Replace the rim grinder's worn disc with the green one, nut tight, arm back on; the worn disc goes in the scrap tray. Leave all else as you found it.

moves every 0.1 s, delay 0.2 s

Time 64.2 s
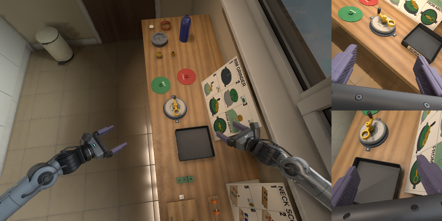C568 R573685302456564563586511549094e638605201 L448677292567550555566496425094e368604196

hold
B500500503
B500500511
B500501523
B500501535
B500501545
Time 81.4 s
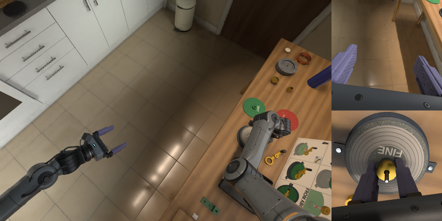C568 R623721301500600500516500599031e563643251 L445678293566550556566496425094e366605197

R500500500500446500500
R500500500500446500500
R500500500500446500500
R500500500500446500500
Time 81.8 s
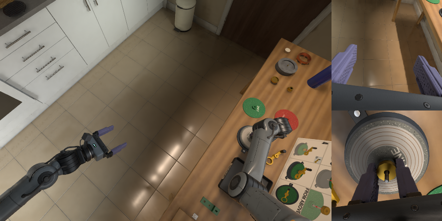C568 R623721301500600500438500578031e566647240 L445678293566550556566496425094e366605197

R500500501500446500500
R500500501500446500500
R500500501500445500500
R500500501500445500500
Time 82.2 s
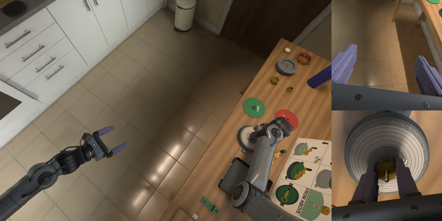C568 R623721301500600500400500507031e568648232 L445678293566550556566496425094e366605197

R500500501500446500500
R500500500500447500500
R499500500500447500500
R499500500500446500500
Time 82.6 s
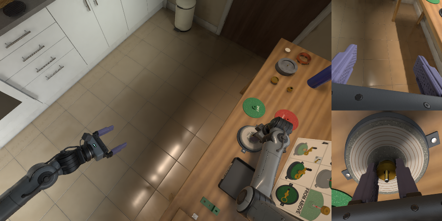C568 R623721301500600500429500430031e571649228 L445678293566550556566496425094e366605197

R499500500500446500500
R499500500500446500500e510499500
R499500500500446500500
R499500500500446500500
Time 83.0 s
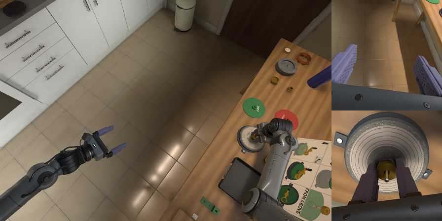C568 R623721301500600500504500400031e576648227 L445678293566550556566496425094e366605197

R499500500500446500500
R499500500500446500500
R499500500500447500513e522493501
R500500500500454500500
